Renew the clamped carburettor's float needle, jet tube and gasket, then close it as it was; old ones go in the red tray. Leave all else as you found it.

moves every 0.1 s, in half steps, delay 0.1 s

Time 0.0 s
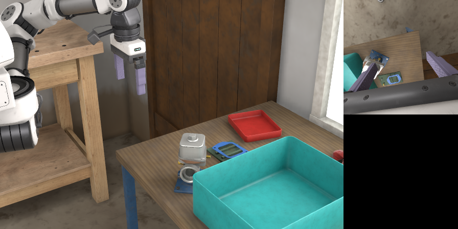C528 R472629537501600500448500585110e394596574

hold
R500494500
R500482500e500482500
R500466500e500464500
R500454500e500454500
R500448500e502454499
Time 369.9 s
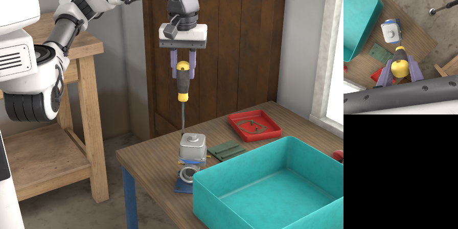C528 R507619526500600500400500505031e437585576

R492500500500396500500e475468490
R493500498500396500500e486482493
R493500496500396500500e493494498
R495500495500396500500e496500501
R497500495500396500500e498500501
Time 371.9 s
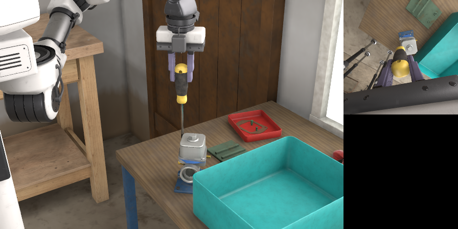C528 R505619522500600499599500484031e434577574

R500512500
R500512500
R500508500500508500500
R496504501500546500500
R495502503500586500500e520552520
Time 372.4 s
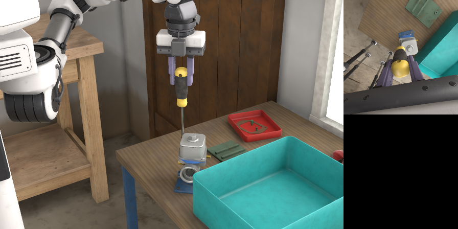C528 R505622522500600500597500478031e434579574

R495500503498604501500
R495500505498606501500e508526508
R495500505498608499500e488496501
R496500507498608499500e490502503
R500500506498608501500e497506503
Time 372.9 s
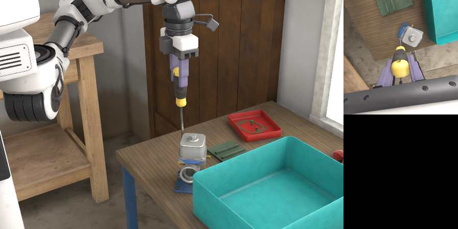C528 R504622523500600500536500407031e436587577

R502500508498608501500e494496500
R502500506498608501500e498500501
R502500506498608501500e501504502
R503500505498608501500e498494499
R505500505498608501500e502498499
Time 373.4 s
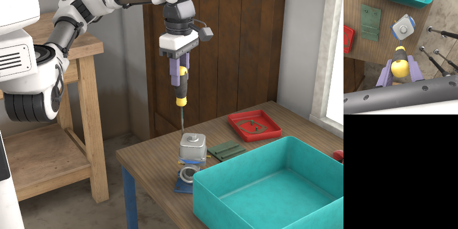C528 R505622525500600500440500420031e436587577

R507500502498608501500e506504500
R507500502498608501500e506500498
R506500500498608501500e508504500
R506498498498600501500e505494497
R504488499500564500500e500484494
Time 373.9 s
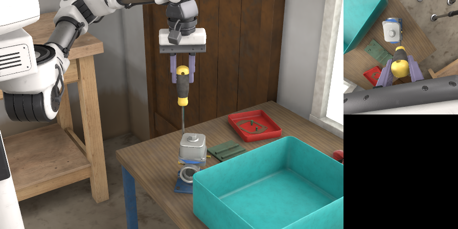C528 R506622526500600500400500508031e436587577

R500478500500516500500e498480492
R496482501500460500500
R494494502500416500500e481470491
R494500500502398501500
R494500500502396501500e481472491
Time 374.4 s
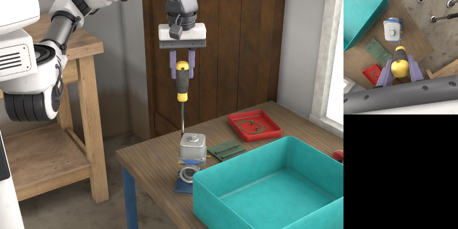C528 R506619526500600500401500485031e434581575

R493500498500396500500e487490497
R493500498500396500500e492500502
R495500495502396499500e498500501
R496500493502396499500e498500501
R496500493500396500500e500500500
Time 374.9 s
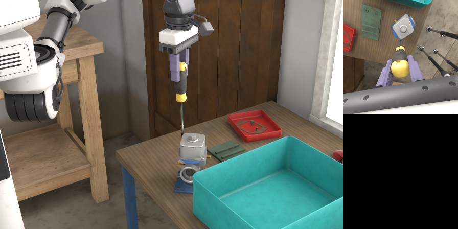C528 R504619525500600500457500410031e431578574

R498500492500396500500e504504501
R500500492500396500500e509508502
R502500493501396502500e503496497
R502500493501396502500e505494497
R502500493502396499500e508502500
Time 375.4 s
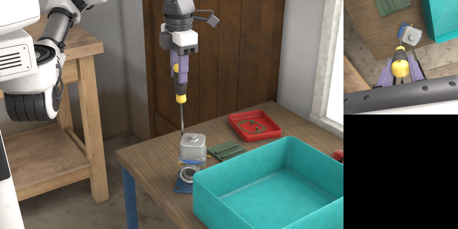C528 R504619523500600499551499414031e432578574

R505500495502396499500e508500498
R505500497501400502500e508500498
R505500497501426502500e513510503
R504500499500458500500
R502500499500482500500
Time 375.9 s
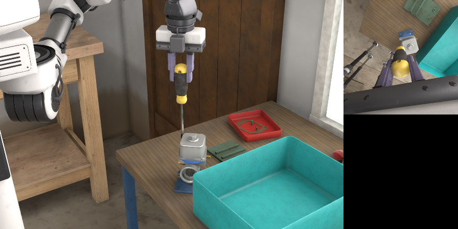C528 R505619521500600499598500479031e434578574

hold
hold
hold
R500506500
R501512502e502512506
R501512502
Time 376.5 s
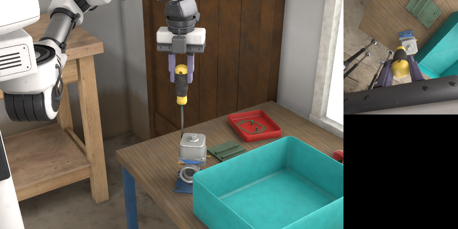C528 R505620522500600499599500484031e434578574

R500508500500506500500
R496504501500544500500
R494502502499586498500
R495500503499604498500e512540513
R495500505498606501500e506526509
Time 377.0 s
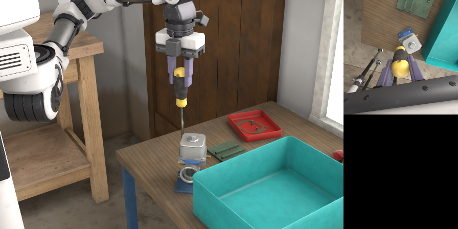C528 R505622522500600500583500444031e436584576

R496500507498608501500e497506503
R498500507498608501500e490494501
R498500507498608501500e496502501
R500500508498608501500e496502501
R502500508498608501500e494494500
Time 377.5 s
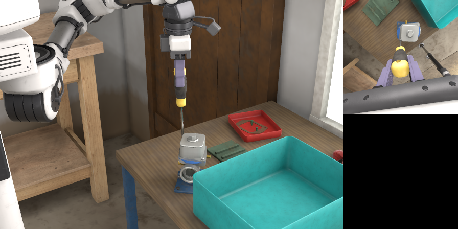C528 R504622524500600500496500400031e436587577

R502500506498608501500e501502502
R503500505500608500500e502500499
R505500505498608501500e506506500
R507500504498608501500e506500498
R507500502500608500500e501488496
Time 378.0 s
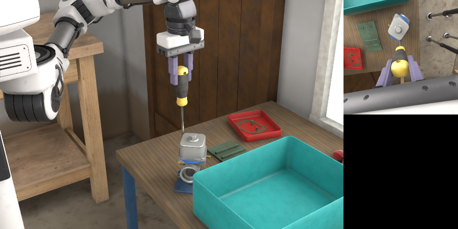C528 R505622526500600499413499450031e436588578

R506500500500608500500e505494497
R506498498500600500500e506496498
R504488499500562500500
R500478500500516500500
R496482501500460500500
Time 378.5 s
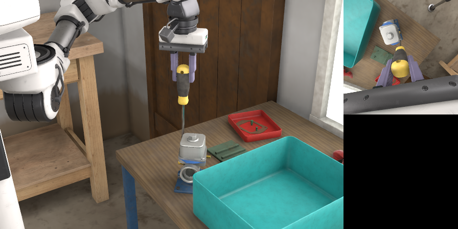C528 R507620526500600500403500526031e437587577

R494494502502416499500e479464489
R494500500502398501500
R494500500500396500500e479472491
R493500498500396500500e484484494
R493500496500396500500e492498500
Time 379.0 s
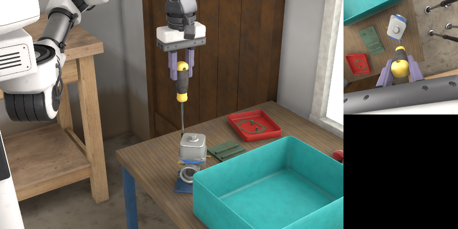C528 R505619526499600500414499448031e432578574

R495500495500396500500e501506502
R497500495502396499500e498496499
R496500493502396501500e499496498
R498500492500396500500e502504501
R500500492500396500500e504502501
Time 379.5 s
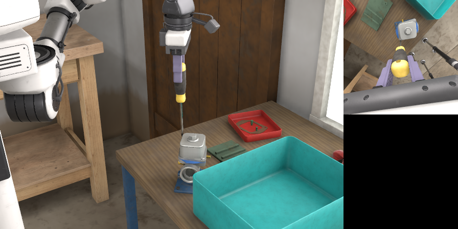C528 R504619524499600500495500400031e431577574

R502500493501396502500e506498498
R502500493502396501500e510504499
R504500493502396499500e505496497
R505500495502396499500e503494497
R505500497500400500500e503496497
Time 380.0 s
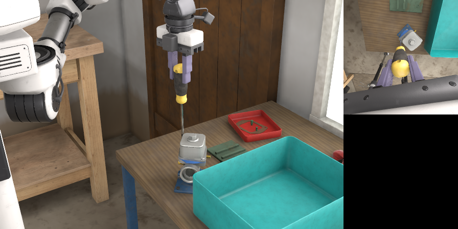C528 R505619522500600500580500440031e433577574

R503500497500428500500e509506502
R502500499500458500500e512516505
R502500499500482500500
hold
R500498500
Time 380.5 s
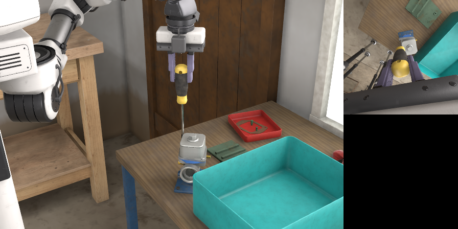C528 R506619522500600499599500484031e434579574

hold
R500500500
R500506500
R498512501
R498512501500498500500
R500508500500506500500
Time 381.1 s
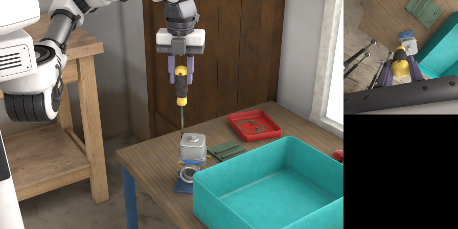C528 R505621522500600499599500484031e434579574

R498504501500546500500e513530511
R494502502500586500500
R495500505498604501500e514540513
R496500507498606501500e500516506
R495500505498608501500e493504504
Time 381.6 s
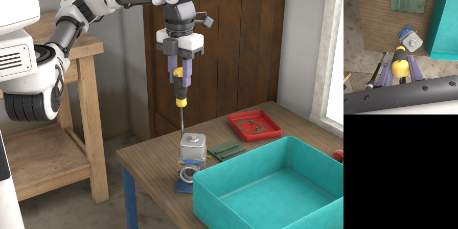C528 R505622523500600499570500429031e437587577

R495500505499608498500e492502502
R498500507498608501500e494502502
R502500508498608501500e496500501
R502500508498608501500e498500501
R503500505498608501500e500500500
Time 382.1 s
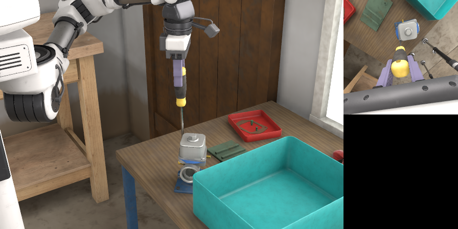C528 R504622524500600500476500403031e435587577

R503500505498608501500e500500500
R505500505498608501500e501496498
R507500502498608501500e508504500
R506500500498608501500e508500498
R506500500498608501500e508504500
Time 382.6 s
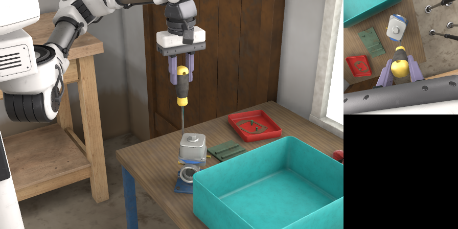C528 R506622526500600500405500469031e436588577

R506498498498600501500e506498498
R504488499501562502500
R500478500501516502500
R498484501500460500500
R494494502502416499500
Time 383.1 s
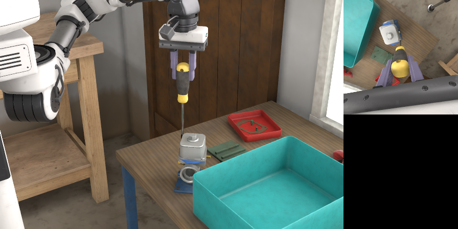C528 R507619526499600500402499521031e437586577

R492500500502398499500e470460489
R494500500500396500500e475468490
R493500498500396500500e484482494
R493500496502396499500e496502501
R495500495502398499500e498500501
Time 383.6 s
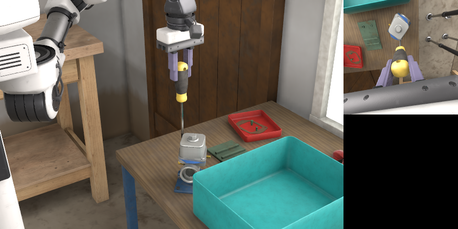C528 R505619525499600500426499432031e431577574

R497500495500396500500e498496499
R496500493500396500500e502502499
R498500492500396500500e507508502
R500500494501396502500e503496497
R502500493501396502500e503494497
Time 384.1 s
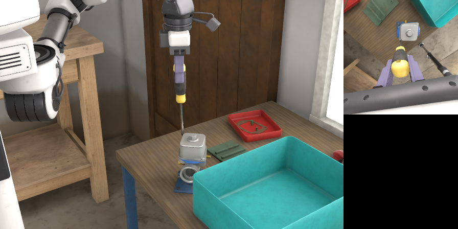C528 R504619524500600499515499401031e431578574

R502498493502396499500e508502500
R504498493502396499500e508502500
R505500495501396502500e508500498
R505502497501400502500e505496497
R503500497502426499500e501492496
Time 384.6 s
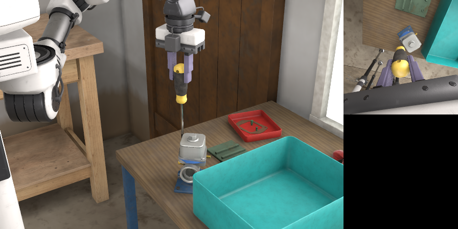C528 R505619522500600499590500457031e433578574

R502500499502458499500e504500499
R502500499500482500500
hold
hold
R498498501500500500500
R498500501
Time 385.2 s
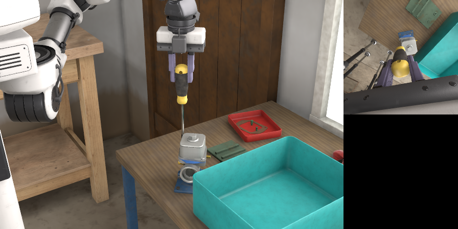C528 R506620522500600499599500484031e434577574

R500506500
R500512500
R500512500
R500508500500508500500
R496504501500544500500
